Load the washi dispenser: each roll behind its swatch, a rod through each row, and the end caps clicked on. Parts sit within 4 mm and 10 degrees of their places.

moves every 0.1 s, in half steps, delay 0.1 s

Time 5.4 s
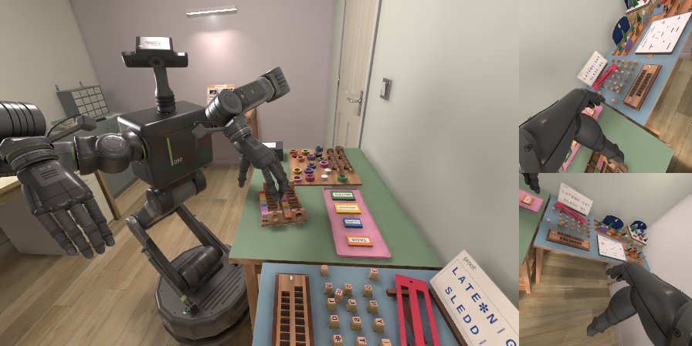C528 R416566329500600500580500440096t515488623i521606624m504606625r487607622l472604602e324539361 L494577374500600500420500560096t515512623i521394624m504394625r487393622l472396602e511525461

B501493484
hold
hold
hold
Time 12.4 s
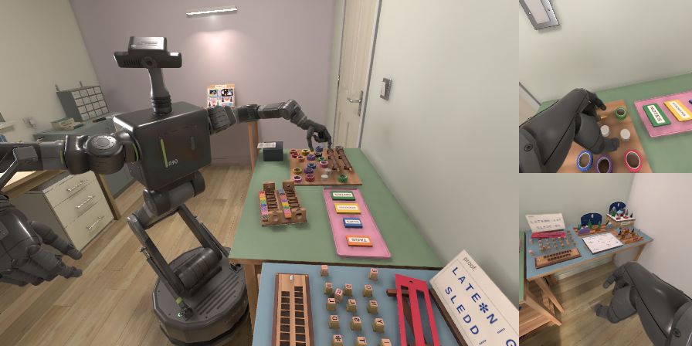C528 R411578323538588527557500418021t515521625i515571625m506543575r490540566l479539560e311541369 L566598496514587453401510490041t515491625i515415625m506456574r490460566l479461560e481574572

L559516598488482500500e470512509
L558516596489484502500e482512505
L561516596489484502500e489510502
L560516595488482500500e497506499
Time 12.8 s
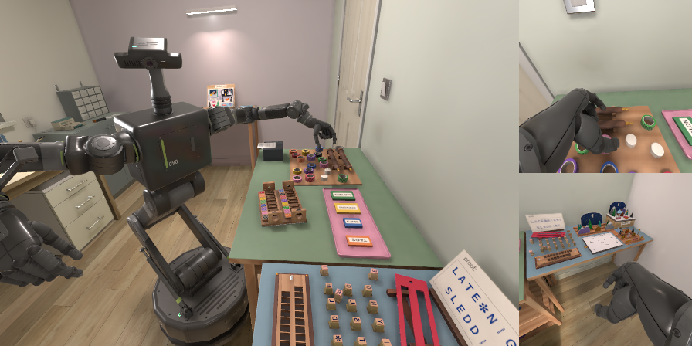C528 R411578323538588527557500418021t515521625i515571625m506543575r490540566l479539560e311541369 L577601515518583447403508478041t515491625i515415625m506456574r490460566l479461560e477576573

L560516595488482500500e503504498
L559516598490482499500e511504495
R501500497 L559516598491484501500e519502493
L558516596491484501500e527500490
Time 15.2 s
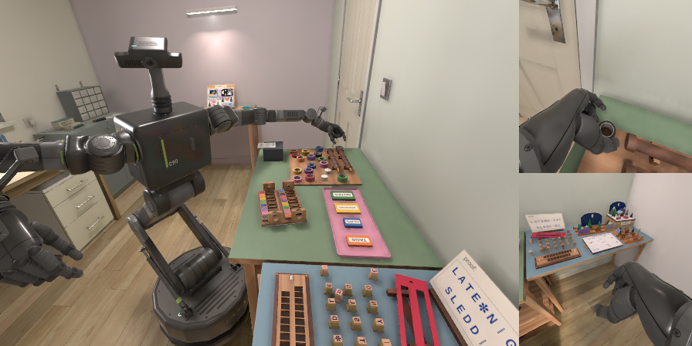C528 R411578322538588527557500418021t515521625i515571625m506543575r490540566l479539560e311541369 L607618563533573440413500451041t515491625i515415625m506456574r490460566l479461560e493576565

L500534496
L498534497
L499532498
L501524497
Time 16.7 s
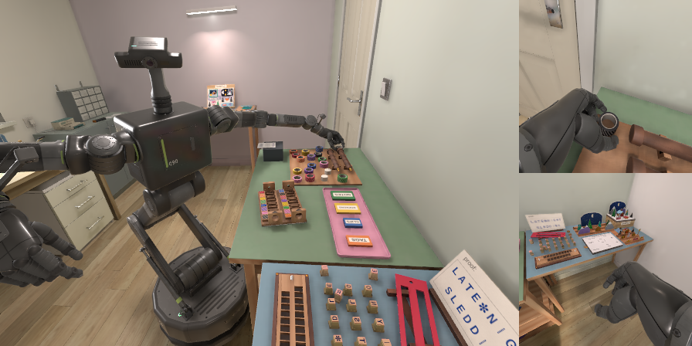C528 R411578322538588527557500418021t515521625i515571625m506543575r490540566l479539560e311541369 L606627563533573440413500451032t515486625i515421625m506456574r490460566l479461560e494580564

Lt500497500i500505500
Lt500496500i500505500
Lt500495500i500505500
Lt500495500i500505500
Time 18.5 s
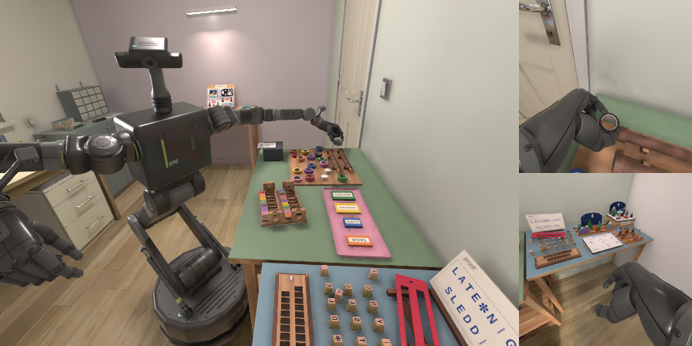C528 R411578322538588527557500418021t515521625i515571625m506543575r490540566l479539560e311541369 L602614556531577444412501453024t515481625i516429625m506456564r491459557l479459552e487575569

L438486397523506507500e467490516
L438490397524508508500r500498499l500499500e482492509
L435492397524508508500e495492503
L437490396526508507500e504492500
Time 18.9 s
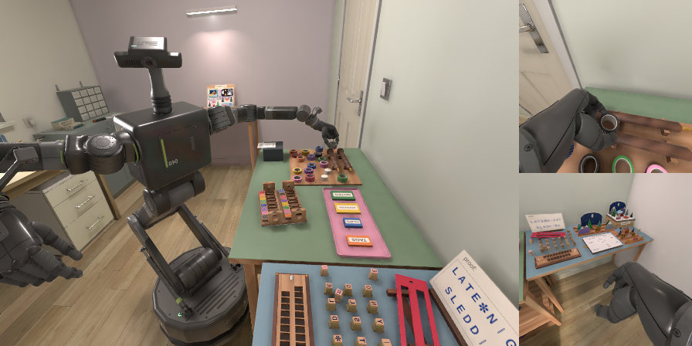C528 R411579322538588527557500418021t515521625i515571625m506543575r490540566l479539560e311541369 L589612537525587457410504457024t515481625i515429625m506455563r490458556l478459551e480573572

R501498497 L438492397524508508500e519490493
L438492397525508510500
L438492397525508510500
L438494397527508509500
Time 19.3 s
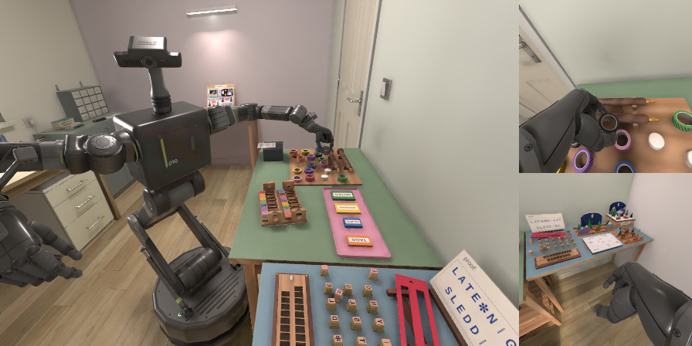C528 R411578322538588527557500418021t515521625i515571625m506543575r490540566l479539560e311541369 L575610517518594472408507462024t515481625i515429625m506455563r490457556l478458551e483570572

L437492396527508509500
L436494398527508509500
L435494397527508509500
L438494397527508509500
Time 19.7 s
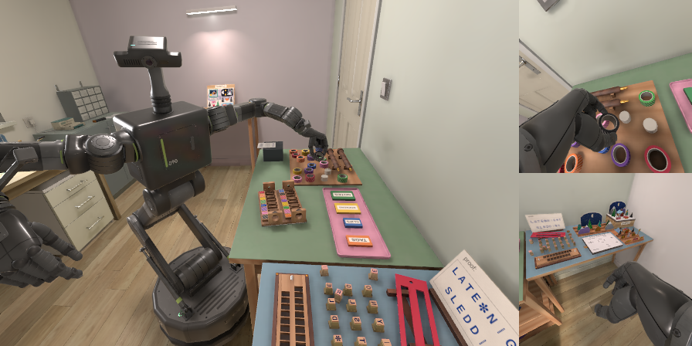C528 R411578322538588527557500418021t515521625i515571625m506543575r490540566l479539560e311541369 L560609494512599492405508469024t515481625i515429625m506455563r490457556l478458551e501562561

L437492396525508510500
L436494398525508510500e597452384
L437494400527506509500
L438490402529506508500
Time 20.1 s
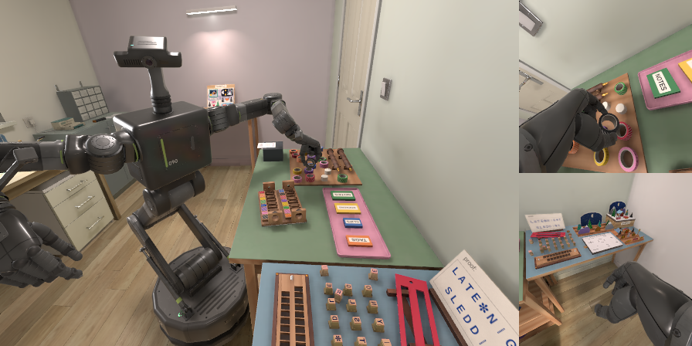C528 R411578322538588527557500418021t515521625i515571625m506543575r490540566l479539560e311541369 L548608477506600507403508475024t515481625i515429625m506455563r490457556l478458551e516556546

L436494398527508509500e561450341
L435494397525508510500e542434334
L436494398524508508500e514420328
L436494398524508508500e491416324
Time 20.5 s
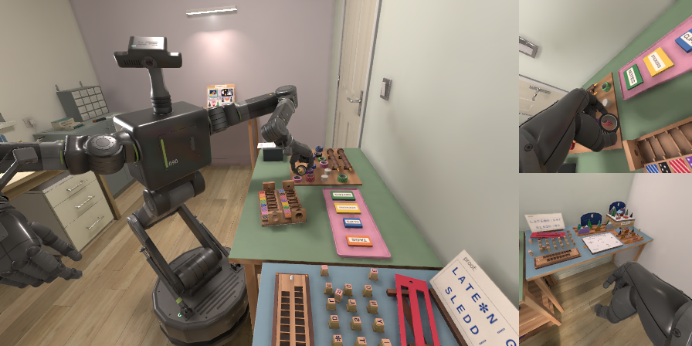C528 R411578322538588527557500418021t515521625i515571625m506543575r490540566l479539560e311541369 L535606457502597526402507481024t515481625i515429625m506455563r490457556l478458551e529545514

L436492398524506508500e471422329
L434494400524506508500e449428333
L435494401524508508500e440454344
L434496402524508508500e432474354
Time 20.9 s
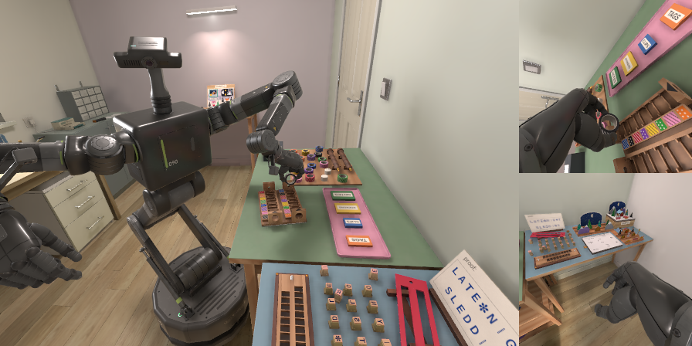C528 R411579322538588527557500418021t515521625i515571625m506543575r490540566l479539560e311541369 L522605437498591542401504486024t515481625i515429625m506455563r490457556l478458551e524529480

L435496404524506508500e427486369
L442510416520506506500t500483496e435512385
L455526432515506505500e455534413
L474536462508504505500e475536445
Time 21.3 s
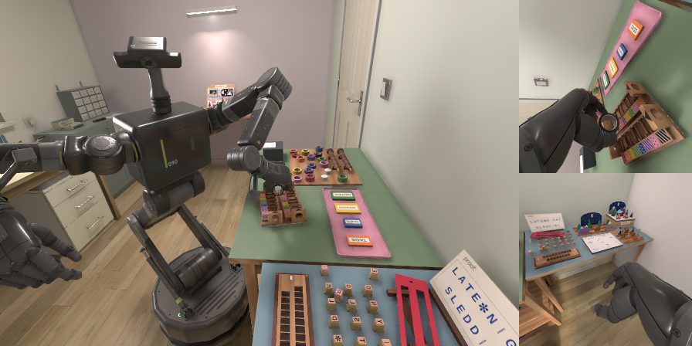C528 R411579322538588527557500418021t515521625i515571625m506543575r490540566l479539560e311541369 L509605418496582557400501491024t515481624i515429625m506455563r490457556l478458551e510526453

L490534485
L498524501500500500500
hold
hold
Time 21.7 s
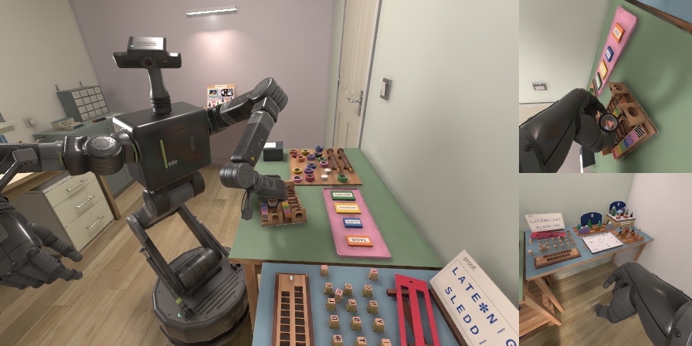C528 R411579322538588527557500418021t515521625i515571625m506543575r490540566l479539560e311541369 L506612413496579561400500493024t514481624i515429625m506455563r490457556l478458551e507532445

hold
L501500502
hold
hold
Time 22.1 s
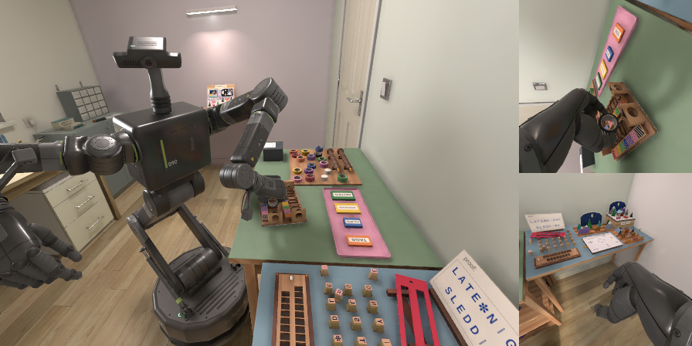C528 R411579322538588527557500418021t515521625i515571625m506543575r490540566l479539560e311541369 L506612413496580560400500493024t514481624i515429625m506455563r490457556l478458551e507532445

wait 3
L500498504
L500498507
hold
hold
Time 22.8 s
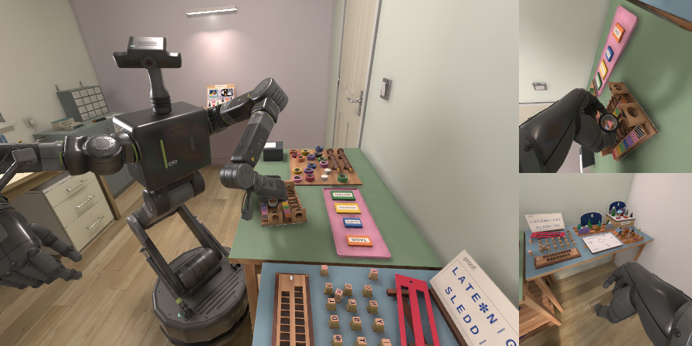C528 R411579322538588527557500418021t515521625i515571625m506543575r490540566l479539560e311541369 L506612413496580560400500493024t514481624i515429625m506455563r490457556l478458551e507532445

hold
L502502499
L503508498
L505516497498500501500
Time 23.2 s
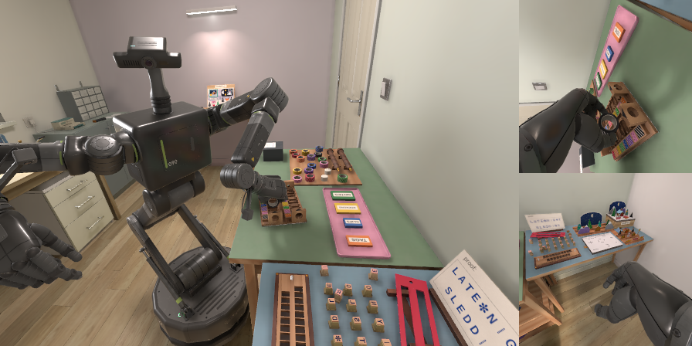C528 R411579322538588527557500418021t515521625i515571625m506543575r490540566l479539560e311541369 L506613413496580560400500493024t514481624i515429625m506455563r490457556l478458551e507532445

L503520498
L502526499
L500528500
L500528500
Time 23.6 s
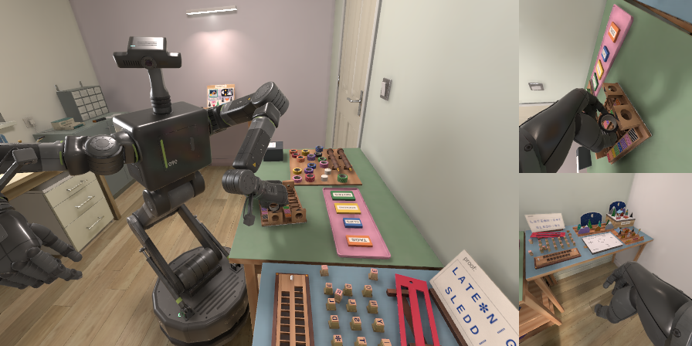C528 R411579322538588527557500418021t515521625i515571625m506543575r490540566l479539560e311541369 L506617412496580560400500493024t514481624i515429625m506455563r490457556l478458551e508535444

L500524500
L501516502
L502510503
L500504504
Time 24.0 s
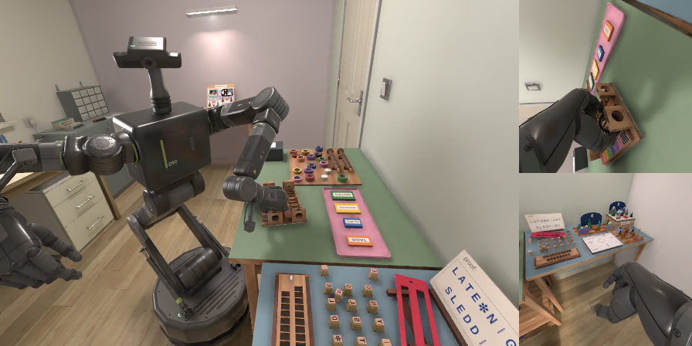C528 R411579322538588527557500418021t515521625i515571625m506543575r490540566l479539560e311541369 L506622412496580560400500493024t514481624i515429625m506455563r490457556l478458551e508538443

L500500507500500500500
L499500503510500501500e496516490
L500504500517500501500e495538482
L500508496524500501500e492552476
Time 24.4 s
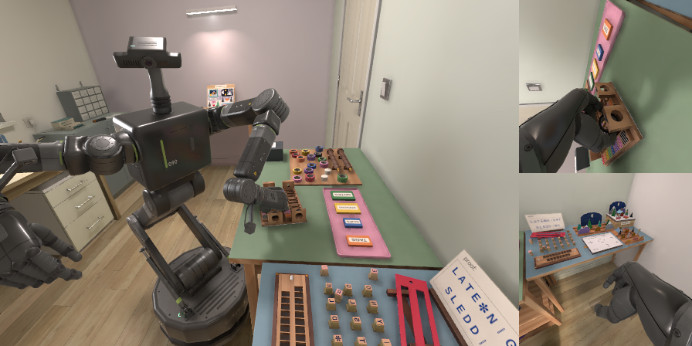C528 R411579322538588527557500418021t515521625i515571625m506543575r490540566l479539560e311541369 L506622412495577563400500493024t514481624i515429625m506455563r490457556l478458551e508540442

L501508494527500502500e490556476
L501508497e495544484
L501506502e501526494
Le503510501
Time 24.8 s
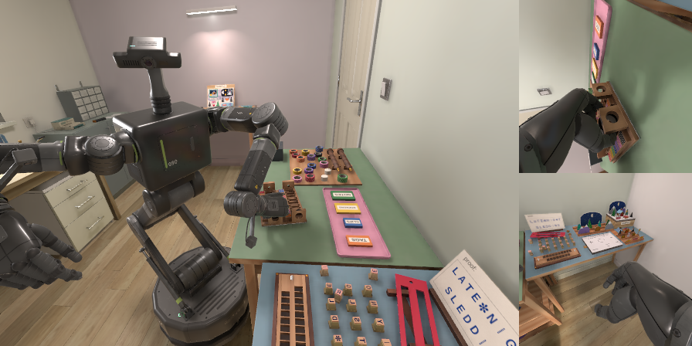C528 R411579322538588527557500418021t515521625i515571625m506543575r490540566l479539560e311541369 L507624411495568573400500493024t514481624i515429625m506455563r490457556l478458551e507551438

L499498503500500500500
L499498503
hold
hold
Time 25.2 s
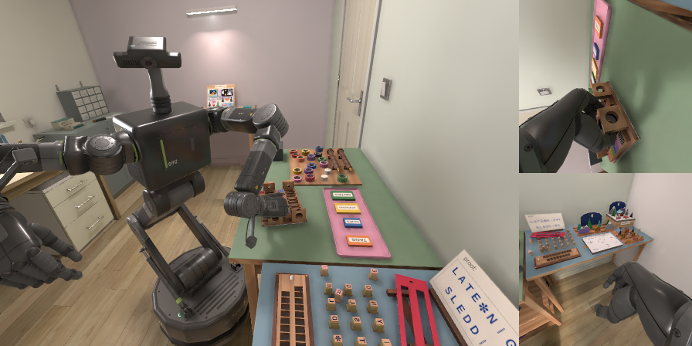C528 R411579322538588527557500418021t515521625i515571625m506543575r490540566l479539560e311541369 L506624412495568574400500493024t514481624i515429625m506455563r490457556l478458551e507551439

hold
L499502503497500499500
L499506503496500500500
hold
hold
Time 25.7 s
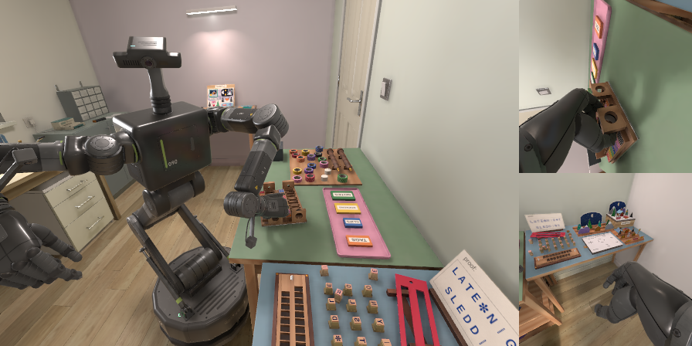C528 R411579322538588527557500418021t515521625i515571625m506543575r490540566l479539560e311541369 L506625411495569573400500493024t514481624i515429625m506455563r490457556l478458551e507551439

hold
Lt501492499i501508499
Lt500501500i500501500
Li500499500
Lt500501500i500499500
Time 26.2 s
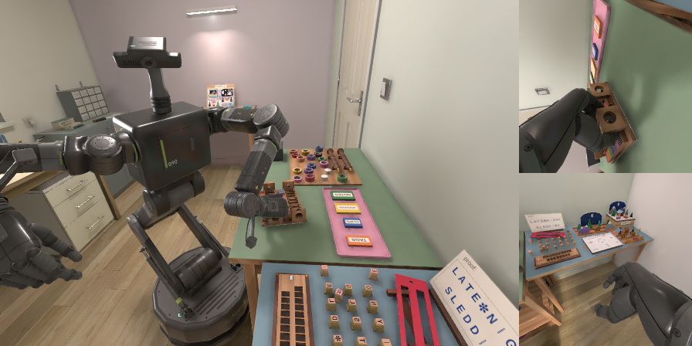C528 R411579322538588527557500418021t515521625i515571625m506543575r490540566l479539560e311541369 L506625411494569572400500493026t514482624i514427625m506455563r490457556l478458551e508551439

Lt500502500i500498500
Lt500503500i500497500
Lt500505500i500493500m500501504r500501504l501502502
Lt500503500m500502507l500501503
Lt501501500m500502508r500502507l501502505
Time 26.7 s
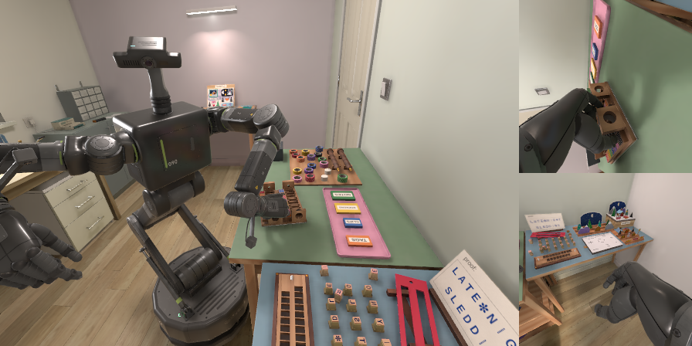C528 R411579322538588527557500418021t515521625i515571625m506543575r490540566l479539560e311541369 L506625412494569572400500493031t514486624i514423625m506455564r490457557l478459552e508551439

Lt501500500m500500506l500501504
Lm500499504r500499503
Lm500499503r500500502l500500502
L499498503r500500502
